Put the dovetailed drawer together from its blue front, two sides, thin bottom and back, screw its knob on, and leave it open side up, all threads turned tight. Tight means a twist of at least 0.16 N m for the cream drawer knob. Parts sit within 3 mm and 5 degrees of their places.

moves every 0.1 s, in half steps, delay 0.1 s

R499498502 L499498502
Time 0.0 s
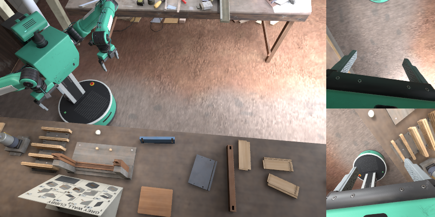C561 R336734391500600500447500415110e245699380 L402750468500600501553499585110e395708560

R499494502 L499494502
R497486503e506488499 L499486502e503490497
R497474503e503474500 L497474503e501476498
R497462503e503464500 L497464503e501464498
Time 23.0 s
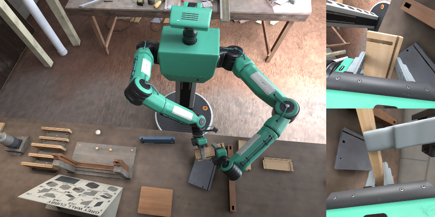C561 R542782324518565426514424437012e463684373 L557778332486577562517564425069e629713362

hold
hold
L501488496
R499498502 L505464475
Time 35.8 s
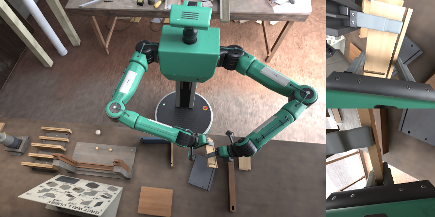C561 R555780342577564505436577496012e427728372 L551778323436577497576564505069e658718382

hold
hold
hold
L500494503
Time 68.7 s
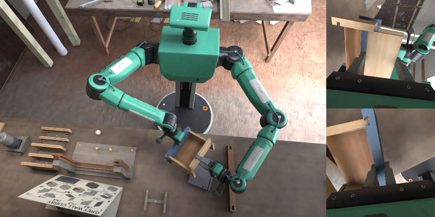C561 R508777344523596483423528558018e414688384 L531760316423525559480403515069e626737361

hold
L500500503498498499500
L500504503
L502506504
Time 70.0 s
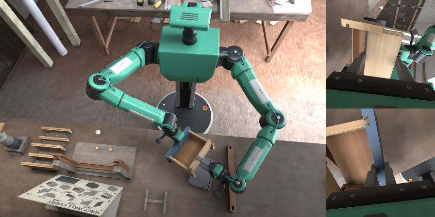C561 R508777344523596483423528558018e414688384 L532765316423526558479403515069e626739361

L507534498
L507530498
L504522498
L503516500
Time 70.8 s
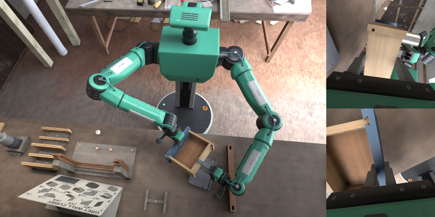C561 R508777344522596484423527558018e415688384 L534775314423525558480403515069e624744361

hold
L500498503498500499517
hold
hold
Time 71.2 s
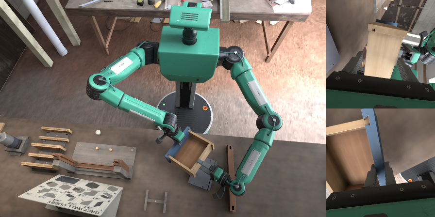C561 R508777344522596484423528558018e415688384 L534775314423526558479403515086e624744361

R499494502498500499500
L509494495
L531488478
R500496503498502499500 L545482467
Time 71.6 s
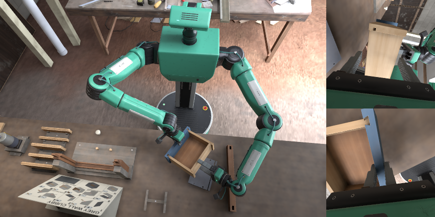C561 R508777344522596484423527558018e415688384 L536775313423526558479403515086e624744361

R496496505501506498500 L550480464
R480498512506520499500 L540484473
R453500523512540502500 L521490486
R432504535517552504500e474488523 L507494498
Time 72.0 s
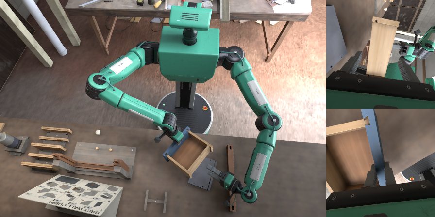C561 R505777345519597485430524567018e414688384 L545772306423526558479403515086e622742360

R424508539517556504500
R422512539515558507500
R423518538514558509500 L497498503
R427528536512558510500e480496518
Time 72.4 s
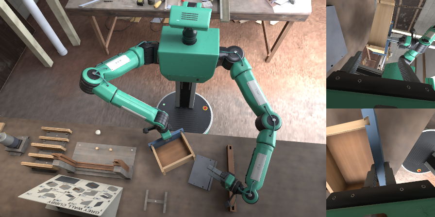C561 R488780353509599493464510593018e407685390 L546772305423526558479403515086e621741360

R432544535510556510500e477520509
R449560528506542508500e477550497
R472574516503522505500e488562483
R493564505500508503500e498562477
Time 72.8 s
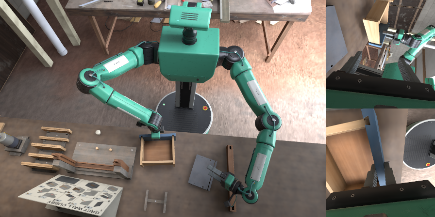C561 R476792359500600499499501600018e402689392 L546771305423526558479403515086e621741360

R502540501500500500500e496550486
R502516501e498534493
R500508503
R500506503497500500500
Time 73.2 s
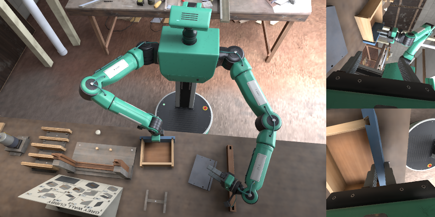C561 R476800359500600501500499600018e400699389 L545772305423526558479403515086e621741360

R500504503
R499502502
hold
hold
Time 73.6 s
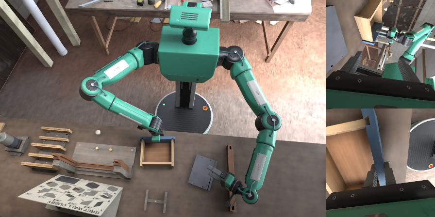C561 R476802359500600500500500600018e400700389 L546772305423526558479403515086e621741359

R500498503
hold
R500500503502500501514
hold
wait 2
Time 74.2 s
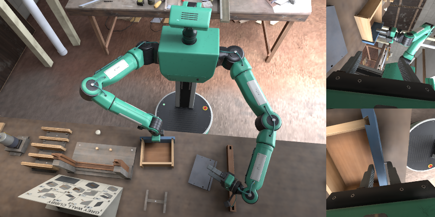C561 R476802359499600500500500600032e401700389 L545772305423526558479403515086e621741359

R499480502 L485506516488502498464
R499444502 L458522535469506490500
R486420504500498500532 L436530553454512483500e519472502
R461418510500492500500 L425528563453514482500e511466499
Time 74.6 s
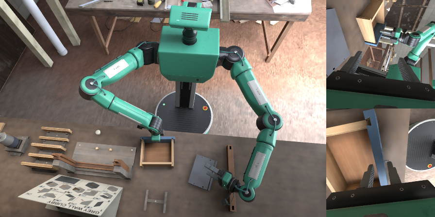C561 R476797359499600500500500600032e400698390 L541774308425534557477406525086e623740360

R427440513500488500500 L418524565456514482500
R398474517500486500500e428498578 L421520562457514483500
R380500521500484500500e415534591 L422516560460516483500
R374508521500484500500e413552600 L422512560461516481500
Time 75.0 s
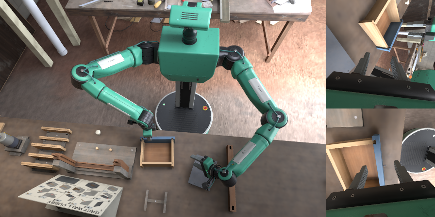C561 R462785361499600500492500600064e388693404 L525780321437561548470424557050e625733360

R373510523502484501500e426550600 L424508562463518482500
R376508522502484501500e436558600 L428504560466520482500
R377508521500484500500 L432500558467520481500
R374508521500484500500 L430498557468520479500
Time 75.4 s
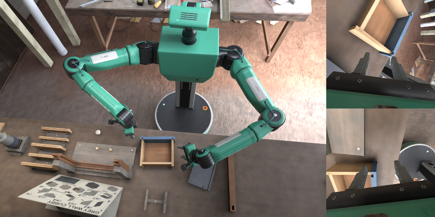C561 R435787365500600500480500598064e370705427 L509782334452580536471447579050e617724356

R377506521502484501500 L432496555470520480500
R380502521502486501500 L434494555472522480500
R378502519499486502500 L436492556472522477500
R377502521499484502500 L436492553472524477500
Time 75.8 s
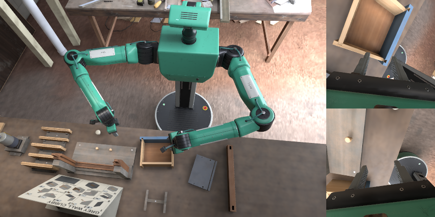C561 R408788369500600500469500595064e363713448 L493782345470593523478470593050e599713352

R380508521502482501500 L437496552473524476500
R383516520502482501500 L440502552475524474500
R405536515499486502500 L454522540478522477500
R446564510499490502500 L473550524485516483500
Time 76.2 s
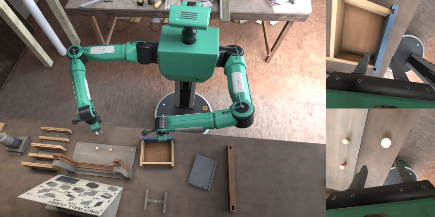C561 R381791373500600500457500590064e361719462 L479782356491599507492492599050e574703353

R481562505 L491552511492510491500
R498530499 L500526503
L504504501
R503496503
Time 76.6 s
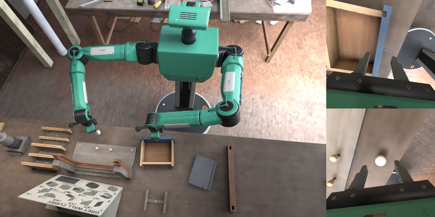C561 R373802373500600500453500588064e361720463 L475790359500600500500500600050e563704355

hold
L500498503
hold
R504498501
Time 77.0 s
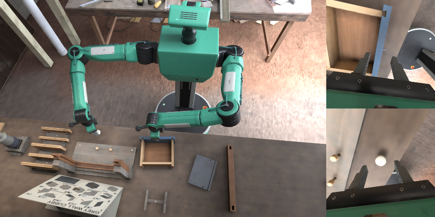C561 R373802374500600500453500588064e361720463 L475790359500600500500500600050e563704355

hold
hold
hold
L504514498
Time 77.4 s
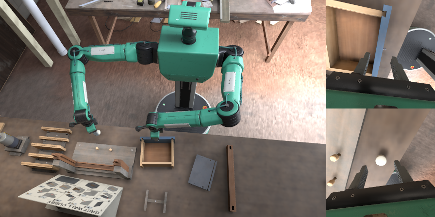C561 R374802374500600500453500588064e361720463 L475790359500600500500500600050e563704355

R502500501 L505532494e490518500
R502512501 L504544495
R500526503 L503544500
R502538504 L503534500
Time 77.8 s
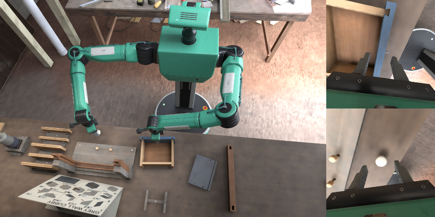C561 R374804374500600500453500588064e361721462 L475797358500600500500500600050e562707355

R502542504 L503522500
R502532501 L502508501
R502518501500498500460 L503502503500500500460
R503506503500498500460 L503500503500500500460
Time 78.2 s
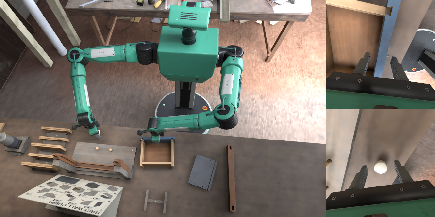C561 R373812374500600500453500588061e361722460 L476802358500600500500500600050e561710354

R503500503500500500460 L503500503500500500460
R502498501500500500469 L502498501500500500479
R502492501 L502494501
R506458499 L502470501
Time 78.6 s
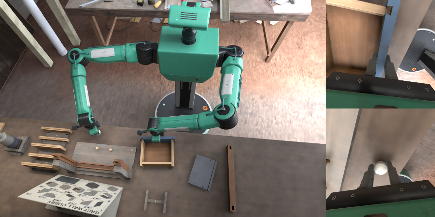C561 R374813374500600500453500588030e361722459 L476802358500600500500500600017e561711354

R518420497498498499500 L503442500502498501500
R551406485495494496500 L510426488505486507500
R581414473494488495500 L518424471507474514500
R599426464494482492500 L525432453512466517500
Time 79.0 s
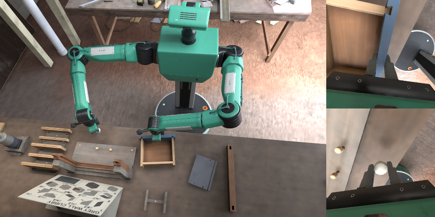C561 R380798372502600498450503586030e361721462 L477791356497600504493496600017e565707354

R604434461490478490500 L527444445516464515500
R604438461487474487500 L528450443517464514500
R606438462486472486500e506478458 L527450445517466514500
R606436462483470486500e507474457 L527446445517466514500
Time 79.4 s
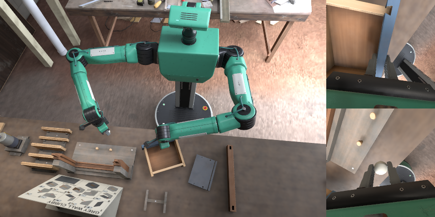C561 R402784363510599492436513576030e362718455 L482780344483598514469481593017e580706352

R607434461480466486500 L529442446518468512500
R608434459479464485500 L529440449518470510500e533494501
R608434459476462485500 L528438450519470508500
R605432460470460486500 L525436453519470508500
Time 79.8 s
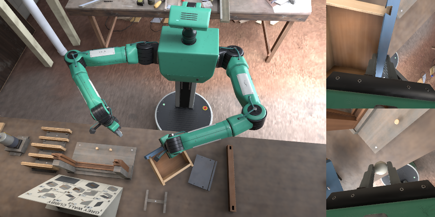C561 R425770355524595482422530555030e363713446 L488768333471593523450464579017e590707352

R605430460466456485500 L524432455519472508500
R604430458462456487500 L523430457519474508500
R605430457458454489500e515484456 L522430461519476505500
R608430456452452489500 L518444471517480504500
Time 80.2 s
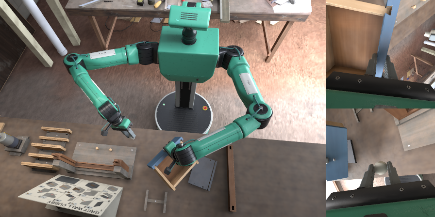C561 R447756346541586469414547517030e366710437 L492754323460586530438450560017e595706353

R609430455446452490500 L511460483513486503500
R610436451438452493500 L505478494506492502500
R608448446435456494500e527504439 L503490500
R597480448448468497500
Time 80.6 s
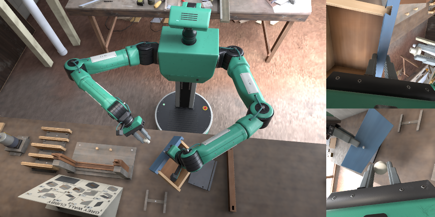C561 R470742335559567455419549466030e370709426 L494748319455583533434444549017e596705353

R578512452467482499500
R546520473483492499500
R515508491
hold
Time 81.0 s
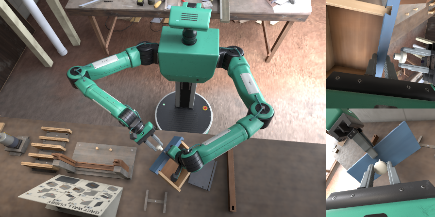C561 R484743327566556450426541447030e376710415 L494748319455583533434444550017e596705353

R499498504
hold
hold
L504496501
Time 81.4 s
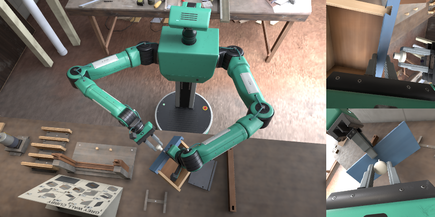C561 R483743327566556450426541447030e376710415 L494748319455583533434444550017e596705353

R503500503 L506496502
L506496502
hold
hold
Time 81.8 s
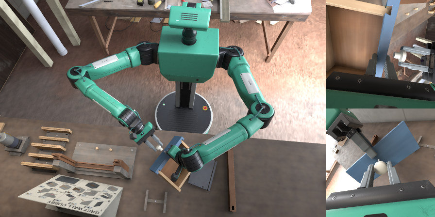C561 R484744327566556450426541447030e376710415 L495748319455583533434444550017e597705353

R509498502
R516498500502498501500
R516500500
R511502499
hold
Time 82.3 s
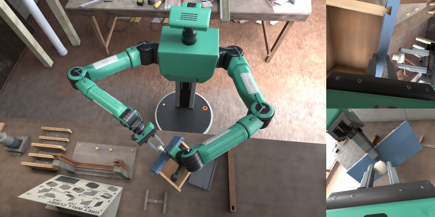C561 R486744327566556451426541447030e377710413 L495748319455583533434444550017e597705353

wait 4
R502496504
hold
hold
hold
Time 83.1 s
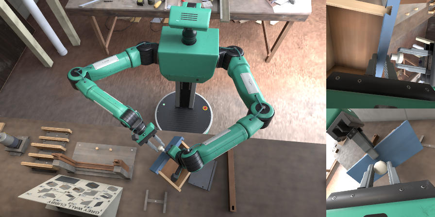C561 R486744327566556451426541447030e377710413 L495748319455583533434444550017e597705353

R506500502
R507500501
R508502499
R508502496
R510504498
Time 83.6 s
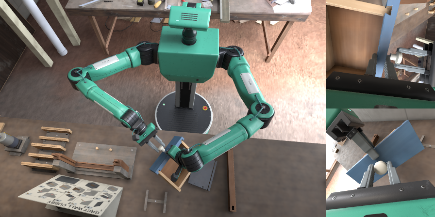C561 R487744326566556451426541447030e378710412 L495748319455583533434444550017e597705353

R510504498
R510504498
R510504498
hold
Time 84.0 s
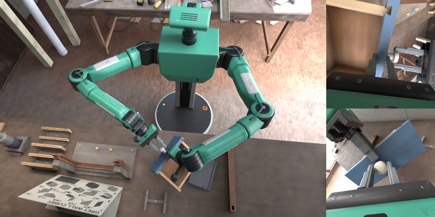C561 R488746325566556451426541447030e379711410 L495748319455583533434444550017e597705353

hold
hold
R505498504530526476500
R503498503561552454500e504494495
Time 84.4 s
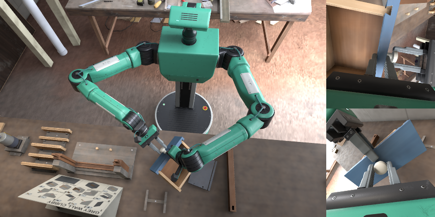C561 R488746325567556451426544449030e379711410 L495748319455583533434444550017e597705353

R503498503574564444500
R506498502574564444500
R506498502572564443500e505494494
R506498502574564441500
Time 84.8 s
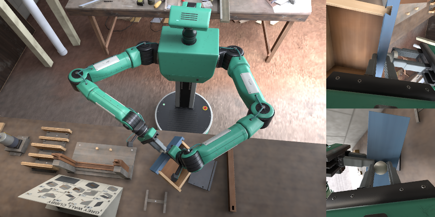C561 R488746325566556451444581517030e379709410 L495748319455583533434444550017e597705353

R505498504575564443500e503492497
R505498504574562444500
R506496502574564444500
R506496502572564443500e508490494
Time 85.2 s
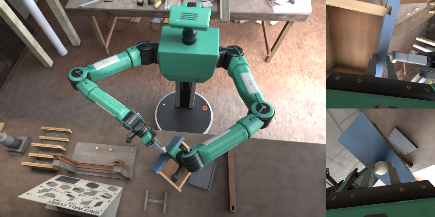C561 R488746325567557451498566575030e379707410 L495748319455583533434444550017e597705353

R506496502572564443500
R506496502574564441500
R504496501574564441500e508486494
R504496501575564443500
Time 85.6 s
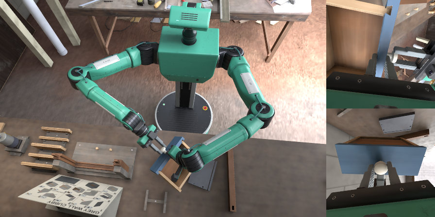C561 R488747325567556452554508584030e380706410 L495748319455583533434444550017e597705353

R504496501574564444500
R504496501574566444500
R504496501573564446500
R503496500572564443500e509482495
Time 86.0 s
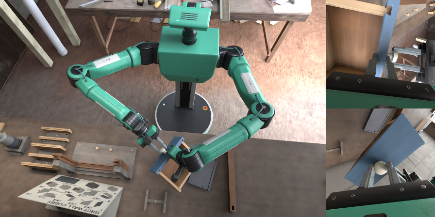C561 R489747325567556452574444538030e380702410 L495748319455583533434444550017e597705353

R503496500572564443500
R503496500574564444500
R503496500574564444500
R503496500574566444500
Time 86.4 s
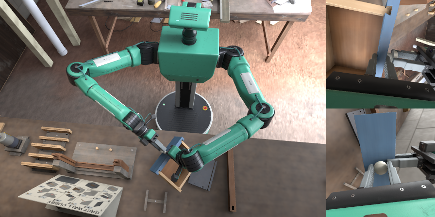C561 R489746325567556452545417467030e381698410 L495748319455583533433444549017e597705353

R503496500574564444500e518462494
R504498501574564444500
R503498503575566443500
R503498503570560449500
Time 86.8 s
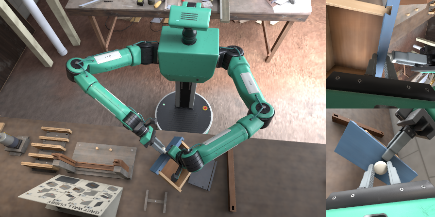C561 R489746325567556451487444418030e384690410 L495748319455583533433445550017e597705353

R502496501544538469500
hold
hold
R502498501500500500500
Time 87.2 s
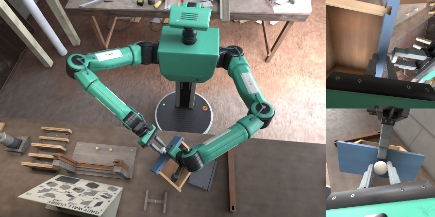C561 R489746325567556451459472413030e387684411 L495748319455583533434444550017e597705353

hold
hold
R504498501498500499514
hold
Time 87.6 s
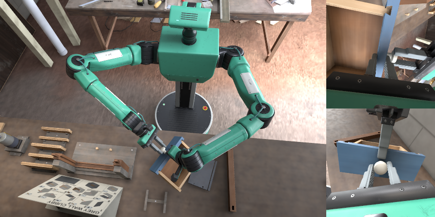C561 R489746325567556451459473413030e386684411 L495748319455583533433444550017e597705353

hold
hold
R502498504495496506500
R502498504468474526500
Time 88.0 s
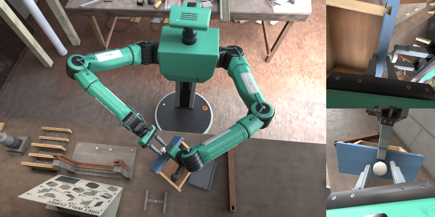C561 R489746324567556451460472413044e386685411 L495748319455583533434444550017e597705353

R502498504441450544500
R500498503426438556500
R500498503425436557500
R502498504423434559500
